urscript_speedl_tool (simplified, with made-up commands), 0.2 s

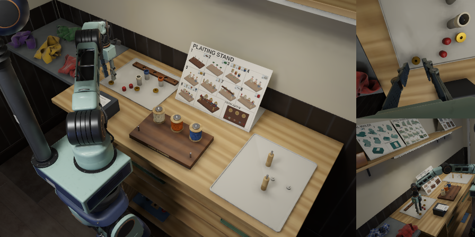R -375 1038 1374, 0 100 0, 83 0 -56, 42. Base. Camera 1103, -1 71 71, 100 1 0

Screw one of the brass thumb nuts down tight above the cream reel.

speedl(in_tool([0.000, -0.001, 0.022, 0.00, 0.00, 0.00]), a=5)
rq_move(178)
set_base([0.000, 0.000, 0.00])
